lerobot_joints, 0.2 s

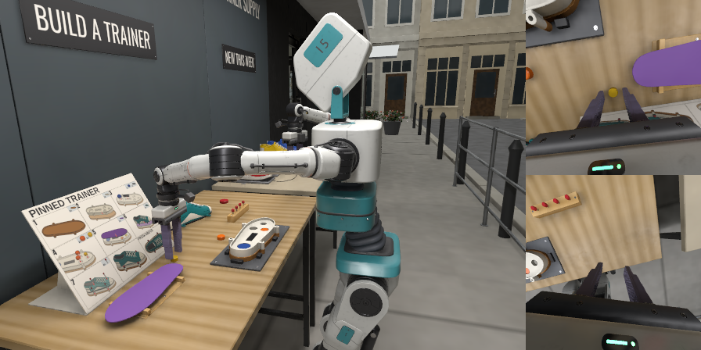R joints 113 76 -88 132 -69 104 -99, 301 -300 192, 0 0 -100, -38 -92 0, 51. L joints 98 42 -112 73 -79 76 30, 557 312 32, 0 0 -100, -2 100 0, 44. Torso joints 369. Base. Camera -77 1210 526, 33 -92 -23, -94 -33 -3
{"right_j1.pos": 113.0, "right_j2.pos": 76.5, "right_j3.pos": -87.7, "right_j4.pos": 132.4, "right_j5.pos": -69.0, "right_j6.pos": 104.1, "right_j7.pos": -98.7, "right_grip.pos": 39, "left_j1.pos": 97.9, "left_j2.pos": 41.8, "left_j3.pos": -112.0, "left_j4.pos": 72.9, "left_j5.pos": -79.3, "left_j6.pos": 76.1, "left_j7.pos": 29.7, "left_grip.pos": 34, "t1.pos": 368.8, "forward.pos": 0.0, "left.pos": 0.0, "turn_left.pos": 0.0}

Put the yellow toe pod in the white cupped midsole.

{"right_j1.pos": 113.0, "right_j2.pos": 76.5, "right_j3.pos": -87.7, "right_j4.pos": 132.4, "right_j5.pos": -69.0, "right_j6.pos": 104.1, "right_j7.pos": -98.7, "right_grip.pos": 40, "left_j1.pos": 96.8, "left_j2.pos": 41.7, "left_j3.pos": -112.1, "left_j4.pos": 72.7, "left_j5.pos": -79.7, "left_j6.pos": 75.0, "left_j7.pos": 29.8, "left_grip.pos": 34, "t1.pos": 368.9, "forward.pos": 0.0, "left.pos": 0.0, "turn_left.pos": 0.0}
